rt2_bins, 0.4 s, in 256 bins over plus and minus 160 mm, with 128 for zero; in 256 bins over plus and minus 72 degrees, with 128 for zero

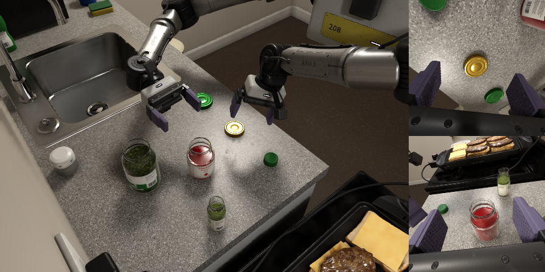R 565 -198 157, 8 98 -17, 100 -8 -1, 94. L 402 -99 106, 25 -20 -95, 68 -67 31, 94. Base. Camera 953 277 740, -47 -48 -74, -69 72 -3

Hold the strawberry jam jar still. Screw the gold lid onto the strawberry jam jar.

0 125 132 96 142 126 130 0 112 100 88 129 128 115 0 128 128 128
